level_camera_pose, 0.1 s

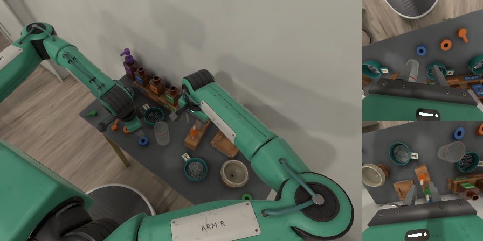R 47 654 375, 0 100 1, -80 0 60, 34. L -168 719 386, 13 99 7, -46 0 89, 54. Base. Camera 1617, 0 86 51, 100 0 0
R512664344500600501420500560034 L458680346513599507454500589054 B500500500

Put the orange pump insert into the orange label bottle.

R512664344500600500420500560034 L458690345515599507459500591054
